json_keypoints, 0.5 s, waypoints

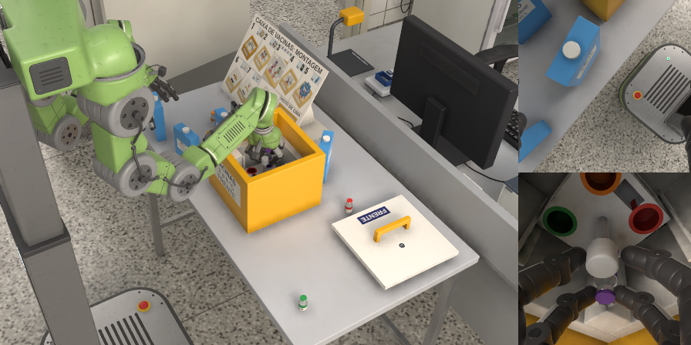R 546 -18 135, 23 21 -95, -69 73 0, 25, tips 18 -20 146, 18 20 146, -18 14 148, -18 -13 148. L 317 214 228, 24 -32 -92, -78 -62 1, 126, tips 18 74 147, 18 -74 147, -18 -74 147, -18 74 147. Base. Camera -194 -1184 1355, 38 62 -68, 86 -51 1
{"right": {"points": [518.1, -42.9, 248.8, 560.8, -34.0, 134.8, 530.2, -1.5, 134.6], "thumb": [18.4, -20.3, 146.5], "index": [18.4, 20.3, 146.4], "middle": [-18.4, 13.7, 148.0], "ring": [-18.4, -13.3, 148.1]}, "left": {"points": [288.6, 252.2, 337.9, 260.2, 168.7, 228.6, 374.5, 259.7, 227.0], "thumb": [18.4, 74.0, 146.6], "index": [18.4, -74.1, 146.5], "middle": [-18.4, -74.1, 146.5], "ring": [-18.4, 74.1, 146.5]}, "base": [0.0, 0.0, 0.000]}

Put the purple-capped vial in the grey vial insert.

{"right": {"points": [517.5, -45.9, 243.2, 560.4, -37.1, 129.3, 529.3, -4.2, 129.1], "thumb": [18.4, -20.9, 146.6], "index": [18.4, 20.0, 147.1], "middle": [-18.4, -2.2, 141.4], "ring": [-18.4, 2.5, 141.9]}, "left": {"points": [288.7, 251.6, 338.0, 260.4, 168.2, 228.6, 374.7, 259.2, 227.1]}, "base": [-0.3, -0.2, 0.000]}
